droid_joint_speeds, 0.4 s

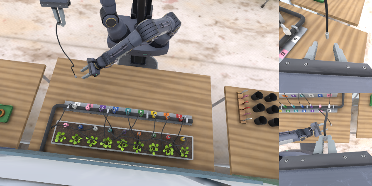R joints 67 -21 39 77 8 91 -33, 348 -350 1326, 37 2 -93, 8 -100 1, 10. L joints -40 69 12 89 -2 -13 -30, 417 -337 935, 30 -78 -55, -93 -36 -1, 43. Torso joints 542. Base. Camera 891 38 1957, -35 1 -94, -10 99 5

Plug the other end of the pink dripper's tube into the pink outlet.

[-0.01, -0.01, -0.01, 0.02, 0.01, -0.02, 0.00, 1.00, -0.19, 0.31, -0.09, -0.51, 0.12, 0.12, 0.04, 0.80, 0.000, 0.000, 0.000, 0.000]
